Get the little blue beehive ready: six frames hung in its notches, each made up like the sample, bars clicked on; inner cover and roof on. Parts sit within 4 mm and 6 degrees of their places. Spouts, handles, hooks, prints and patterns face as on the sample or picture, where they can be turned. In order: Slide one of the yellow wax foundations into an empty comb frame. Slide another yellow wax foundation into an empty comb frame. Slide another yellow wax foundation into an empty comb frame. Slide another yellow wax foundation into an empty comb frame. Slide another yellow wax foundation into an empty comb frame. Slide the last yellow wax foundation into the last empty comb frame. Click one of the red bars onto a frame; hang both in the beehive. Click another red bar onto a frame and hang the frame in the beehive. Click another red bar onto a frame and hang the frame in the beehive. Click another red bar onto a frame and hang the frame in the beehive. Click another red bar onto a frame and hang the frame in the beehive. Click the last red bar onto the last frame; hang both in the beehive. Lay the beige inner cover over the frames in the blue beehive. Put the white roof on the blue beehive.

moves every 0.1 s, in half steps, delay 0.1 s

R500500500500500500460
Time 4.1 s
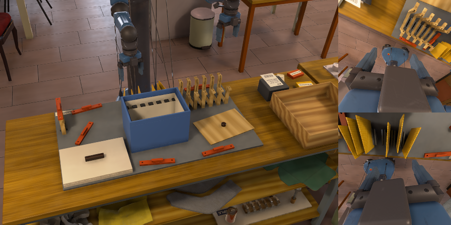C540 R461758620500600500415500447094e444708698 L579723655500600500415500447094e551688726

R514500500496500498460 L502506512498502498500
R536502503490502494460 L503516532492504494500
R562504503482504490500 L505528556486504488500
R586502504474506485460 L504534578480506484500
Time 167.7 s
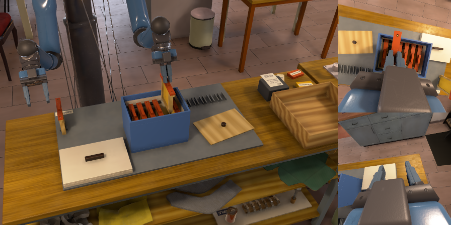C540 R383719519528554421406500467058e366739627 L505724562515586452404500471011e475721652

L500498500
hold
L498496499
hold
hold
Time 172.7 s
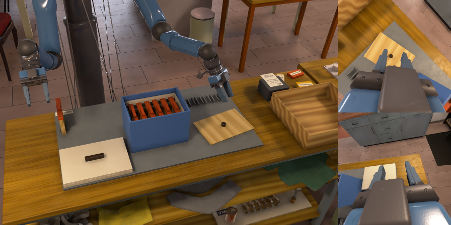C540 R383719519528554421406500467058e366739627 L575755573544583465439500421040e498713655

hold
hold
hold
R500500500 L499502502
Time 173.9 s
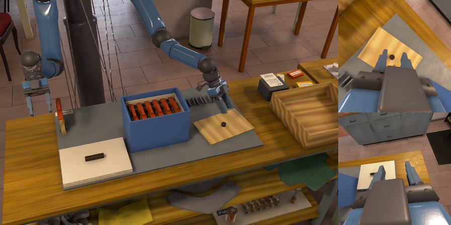C540 R383733519528554421406500467058e366750628 L575772573545582466439500421040e498725655

R500540500e500540500 L500538500e500542500
R500534500e501540496 L500532500e500540500
R500518500e500530490 L500518500e500534500
hold
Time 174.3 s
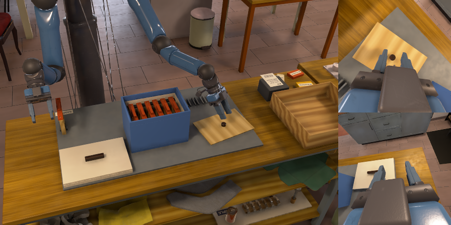C540 R383741519528554421406500467058e366759628 L575780573545582466439500421040e498734655

hold
hold
hold
hold
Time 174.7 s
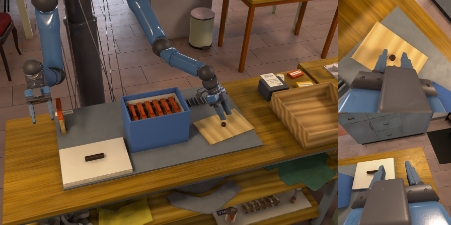C540 R383741519528554421406500467058e366761627 L575781573545582465439500421040e498736655

L499518502
L500532503
L500540503
L500540503499498502500
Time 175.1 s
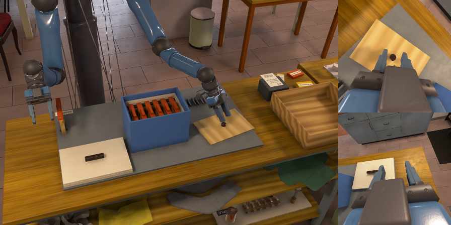C540 R383742519528554421406500467058e366761627 L575784573545582466439500421040e498736655

L499538502
L499530502500500500460
L499518502
L500506500
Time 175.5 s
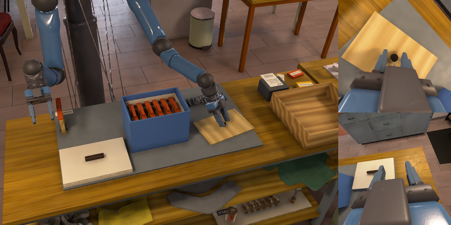C540 R383742519528554421406500467058e366761627 L575792574545583466439500420040e498736655

L500500500
hold
hold
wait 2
L500476500
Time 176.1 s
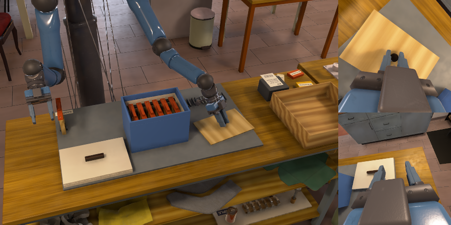C540 R383742519528554421406500467058e366761627 L575793574545583466439500421022e498736655

L500450500
L497424500
L496406502
L493398500
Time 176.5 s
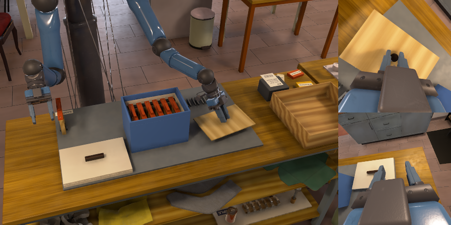C540 R383742519528554421406500467058e366761627 L575784574545583466439500421022e498737656

L491396499500502500500
L485396497
L479398495500502500500
L469402492500502500500
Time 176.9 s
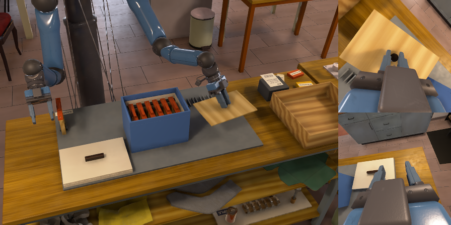C540 R383742519528554421406500467058e366761627 L573761574544583465438500421022e498735654

L457408491500504500500
L435426488501506498500
L417450485503508500500
L405476482502508501500
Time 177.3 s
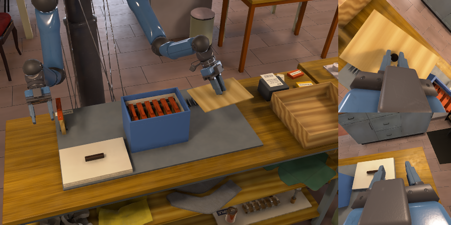C540 R383742519528554421406500467058e366761627 L563742572543583464436500423022e497732650

L399492480502508501500
L399500480501506498500
L399500480501506498500
L398496481
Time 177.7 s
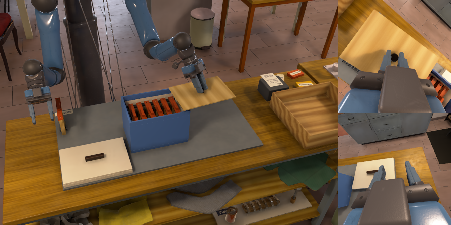C540 R383742519528554421406500467058e366761627 L541739568541583463432501427022e487736648

L398496481502504501500
L400496482502506501500
L400496482500506500500
L398496484501506498500
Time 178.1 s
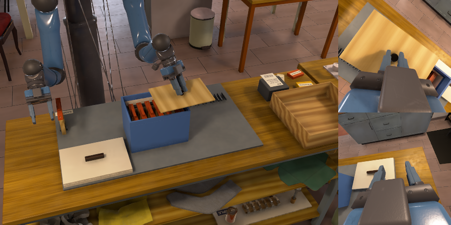C540 R383742519528554421406500467058e366761627 L519739563540583462429502429022e476738646

L401498484503506500500
L417510485
L437524489500502500500
L466528496500502500500
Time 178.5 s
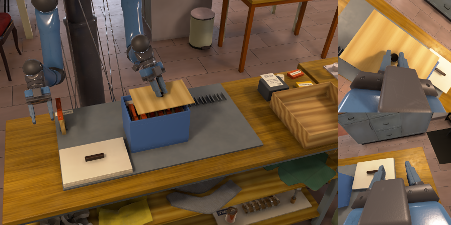C540 R383742519528554421406500467058e366761627 L498739560539584461427503432022e466739645

L490522500
L500512500
hold
hold
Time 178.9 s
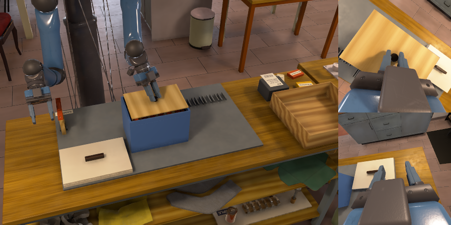C540 R383742519528554421406500467058e366761627 L493744559539584461426503433022e463741647

hold
hold
hold
hold
L500504503
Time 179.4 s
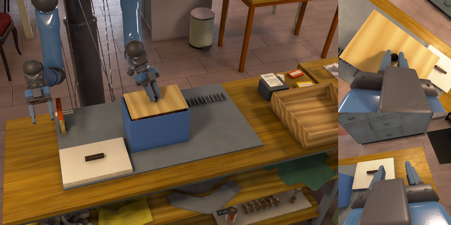C540 R383742519528554421406500467058e366761627 L493744559539584461426503433022e463741647

L499510504
L500512503
L500510500
L497506498
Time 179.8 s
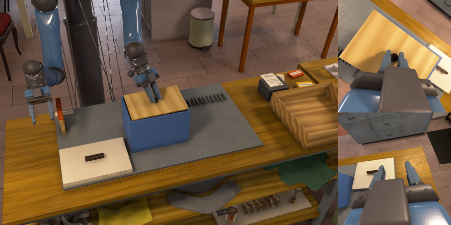C540 R383742519528554421406500467058e366761627 L493747559539584461426503433022e463742648

L496502495499500502500
L498502496
L498504499496500502500
L500506500494500501500
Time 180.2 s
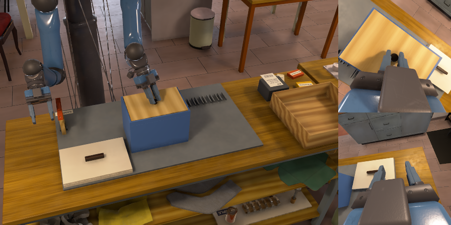C540 R383742519528554421406500467058e366761627 L493748558538584461426502433022e463742648

L502506501494500501500
L502510501
L500516503
L500520503
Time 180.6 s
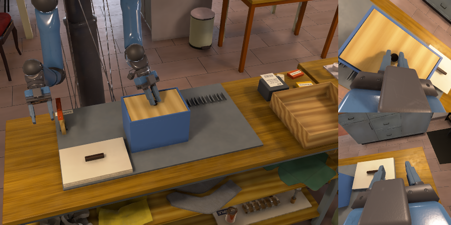C540 R383742519528554421406500467058e366761627 L493750559538583458426499432022e463744650

L500518500
L500508500
L499502502
hold
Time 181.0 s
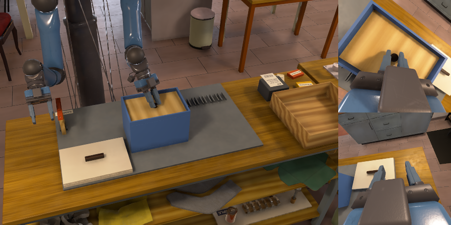C540 R383742519528554421406500467058e366761627 L493753559538583458426500433022e463745651

hold
L500500500500500500517
hold
hold
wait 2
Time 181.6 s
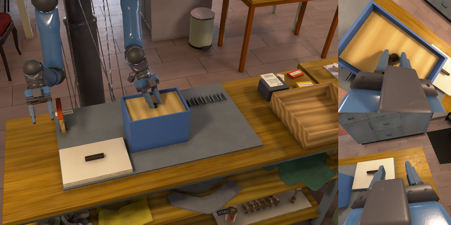C540 R383742519528554421406500467058e366761627 L493753559538583458426500433039e463745652

hold
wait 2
R503480500500496500476 L499478502
R506464499502490501500 L500456503
R512472496505480503500 L501438506
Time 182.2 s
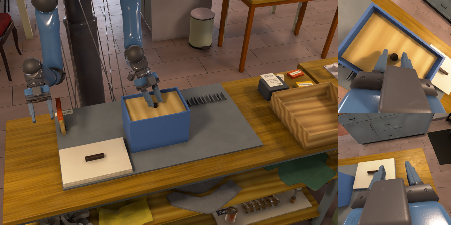C540 R384739519530554421407499464058e366761625 L493750559538583458426499433039e463745651

R516486494504470505500 L498436516
R519494494504466505500 L498460548500502500500
R519494494505466506500 L496492581498502499500
R521492495505466506500 L498516596
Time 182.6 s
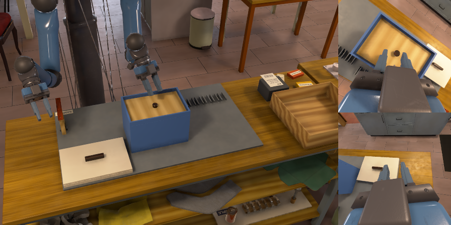C540 R387736517544559432417498445034e364758616 L493740566537582457425499433039e463743649

R521492498505466506500 L496528598
R524498497505466506500 L498534596498502499500
R528502495504466505500 L499538595
R533504494504466505500 L500544593
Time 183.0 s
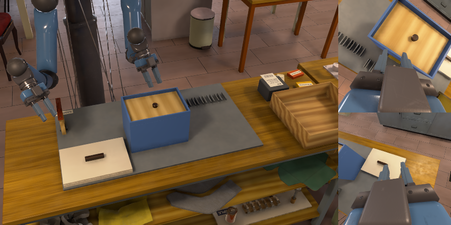C540 R392735516557563447434496425034e363753606 L492745588538581455425499434039e462754666

R538506495503466507500 L501550592
R544510497503466507500 L505556587500500500500
R551516497501466506500 L506562581500502500500
R557522496501466506500 L507566576502502501500
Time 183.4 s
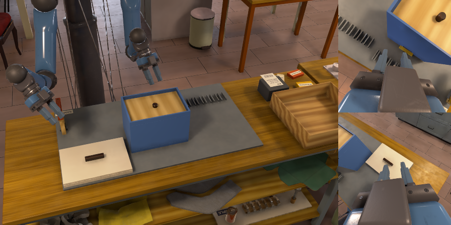C540 R402737515565567465457496410034e364749598 L492757607537581455424499435039e460762689

R558524497501466506500 L504570574502502504500
R556526498501466506500 L500568576504504505500
R550526499501466506500 L495564580507506505500
R546526501503468507500 L488560582509506504500
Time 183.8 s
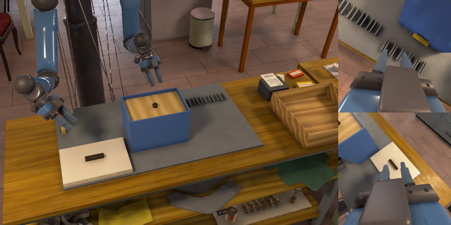C540 R414743515569570484482495402034e368745593 L493772624534583456423498437039e455763714

R543526501503468507500 L484556584511506505500
R540528502503466507500 L483554586510508507500
R538530502503466507500 L482552588510510507500
R537546504503468507500 L479550588513510506500
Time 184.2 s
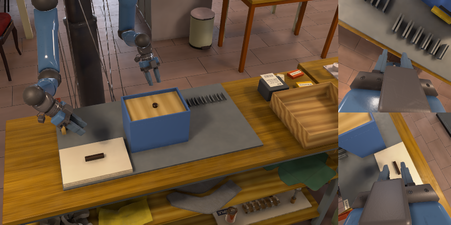C540 R424749515567574504509497400034e373739586 L489785643527588460419499441039e446759734

R532568503503470507500 L477546584513508506500
R523586502502478504500 L482538566511506505500
R514590500500488503500 L489526546507504505500
R506576499 L494514525503502502500
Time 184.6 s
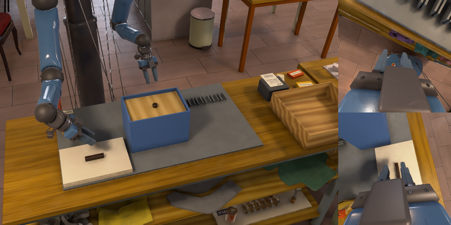C540 R430765516563576518528500404034e378734582 L485794659521592466416500446039e433751747

R500554500
R499528502500500500500
hold
hold
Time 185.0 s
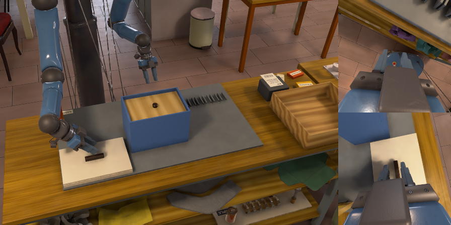C540 R431775516562576519530500405034e379734583 L485795661521592467416500446039e430749748

hold
hold
R500516497
R501532496
R501538498499500502500
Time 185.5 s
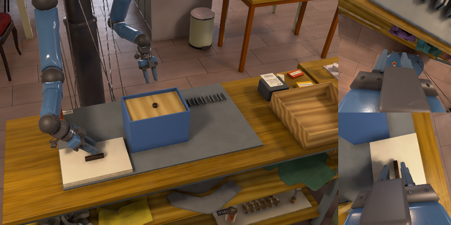C540 R431777515562576519530500404034e379734583 L485795661521592467416500446039e430749748

R501540498
R500538500
R498528499500502500466
R498516499
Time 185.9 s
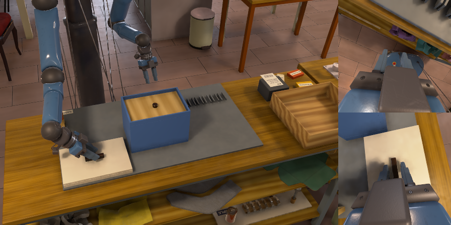C540 R431786515561577519530500404034e379734582 L485795661521592467416500446039e430749748

R500506500
hold
hold
hold
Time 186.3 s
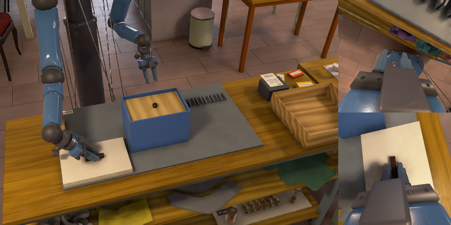C540 R431788515562577518529500404016e379734582 L485795661521592467416500446039e430749748

hold
hold
R500476500
R500450500
R498422499
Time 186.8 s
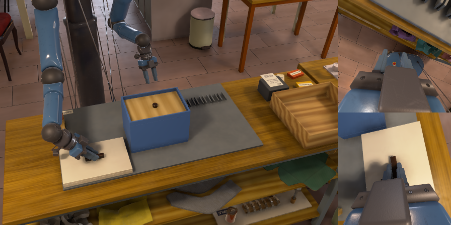C540 R431786515561577518529500404016e379734582 L485795661521592467416500446039e430749748

R496402499500498497500
R491394496
R487394491501500496500
R478398482500498490500
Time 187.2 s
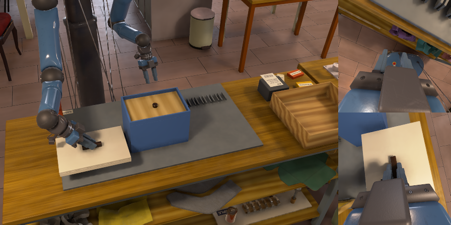C540 R430767514562576518529499404016e378733582 L485795661521592467416500446039e430749748

R469408478500498486500
R479422485501498481500
R500438500499498477500
R536454526500498483500
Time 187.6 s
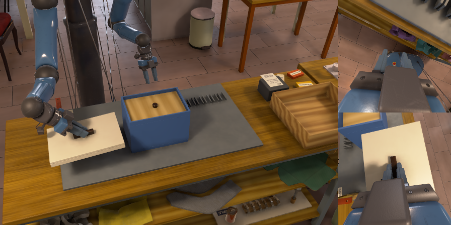C540 R425747511569570519530497405016e375727576 L485795661521592467416500446039e430749748

R567464550499498492500
R584470562
R584472562
R580476560500498500500
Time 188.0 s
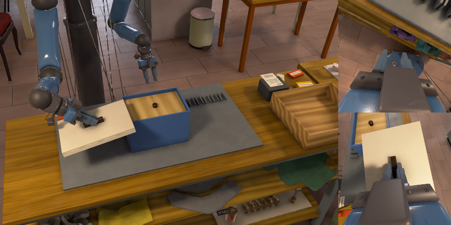C540 R437739519574564519531493405016e379732581 L485795661521592467416500446039e430749748

R579478558
R580480557500498503500
R580482560499500504500
R582484561501500506500
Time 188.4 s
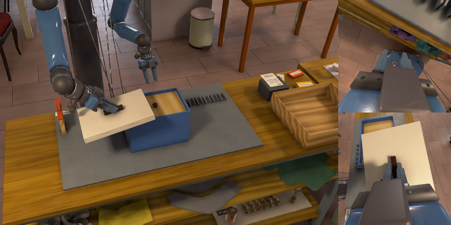C540 R455734532573565520531494405016e388735586 L485795661521592467416500446039e430749748

R582484561501500506500
R580486560500500507500
R580490560500502510500
R580490560501502513500
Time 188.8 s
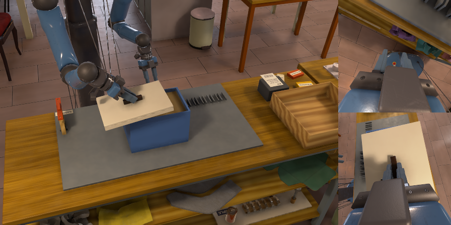C540 R474732546569569520531496405016e399735592 L485795661521592467416500446039e430749748

R577494557501502513500
R566510549500502510500
R549522538501502508500
R525526520
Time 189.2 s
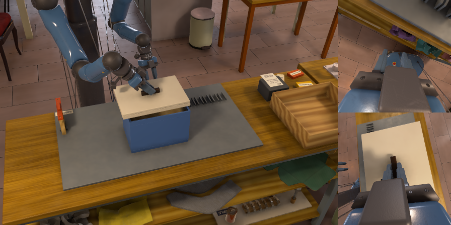C540 R491732558563576518529499404016e410733597 L485795661521592467416500446039e430749748

R507520505
R496510499
R496500499
hold
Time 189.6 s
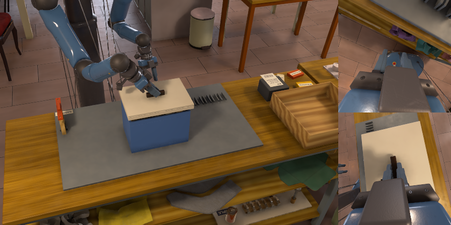C540 R494737561561577519529500404016e412734599 L485795661521592467416500446039e430749748

hold
hold
hold
hold
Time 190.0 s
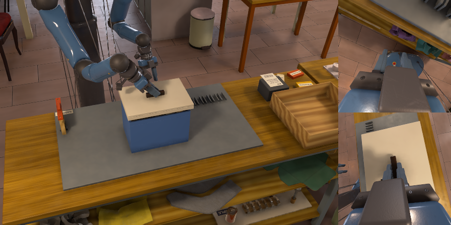C540 R494737561561577519529500404016e411734599 L485795661521592467416500446039e430749748

R497506500
R497512500
R499514502
R499512502498500499500
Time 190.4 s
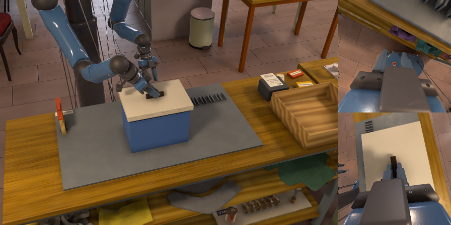C540 R494739560561577519529500404016e411735600 L485795661521592467416500446039e430749748

R499510502
R499506502
R499506502
R497508500
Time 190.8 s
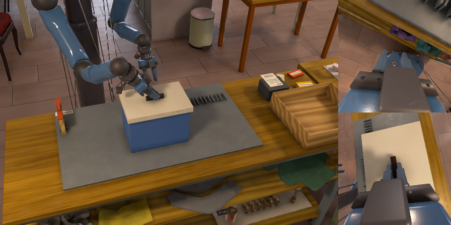C540 R494742561562577518529499404016e410736601 L485795661521592467416500446039e430749748

R498510499
R500512500
R499512502
R499510502
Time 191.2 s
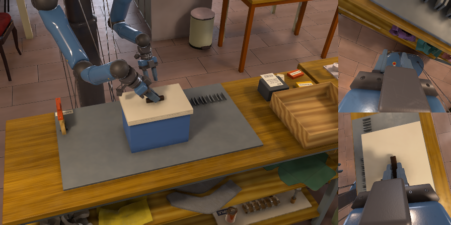C540 R494745561562577518529499404016e409737601 L485795661521592467416500446039e430749748

R500504500
hold
hold
R500502500500500500518
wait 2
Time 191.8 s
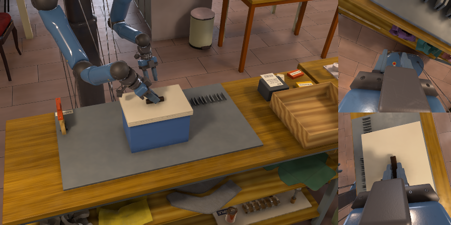C540 R494746561562577518529500404016e409738602 L485795661521592467416500446039e430749748

hold
hold
hold
hold
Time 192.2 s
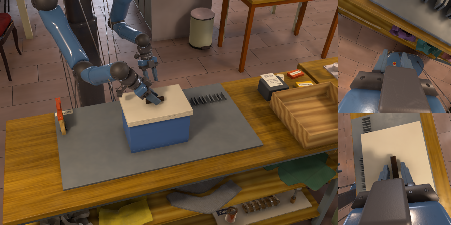C540 R494746561562577518529500404034e409738602 L485795661521592467416500446039e430749748

hold
R500478500
R499458502
R497446508
R493442520
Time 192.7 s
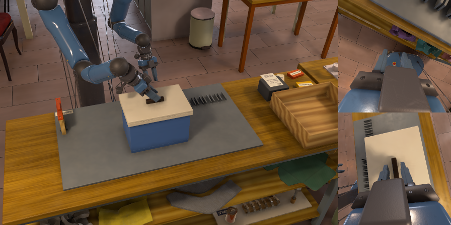C540 R493740561562577518529500404034e410736601 L485795661521592467416500446039e430749748

R487442542
R480450562
R483464559
R487474542
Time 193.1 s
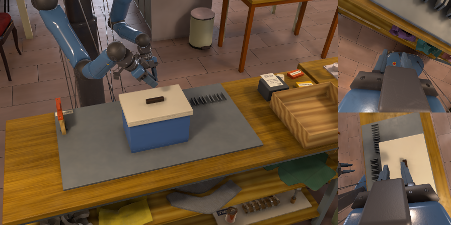C540 R490728571562577518529499404034e412736602 L485795661521592467416500446039e430749748

R492488521
hold
hold
hold
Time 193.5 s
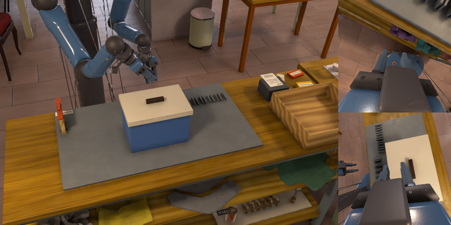C540 R489726575562577518529499404034e412737604 L485795661521592467416500446039e430749748

hold
hold
hold
hold
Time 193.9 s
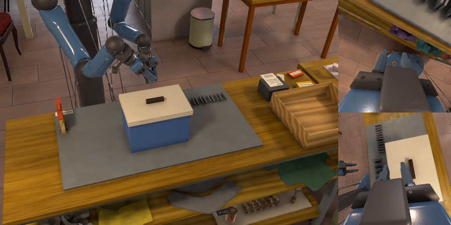C540 R489726575562577518529500404034e412737604 L485795661521592467416500446039e430749748

hold
hold
hold
hold
